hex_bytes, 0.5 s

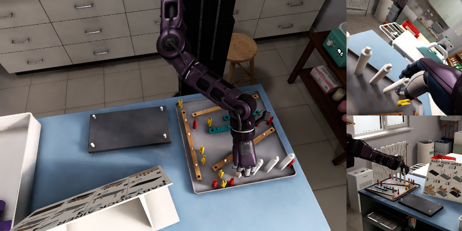R 196 717 267, 0 100 -3, 12 -3 -99, 18, tips 13 23 104, 20 54 105, 5 54 105, -8 33 56, -18 33 50. Base. Camera 809, -2 84 53, 100 3 0

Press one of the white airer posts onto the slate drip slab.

7FF80080A800800800FFF8018367F27FD7DA7F98007D87F38008008008037FA7F4800800800
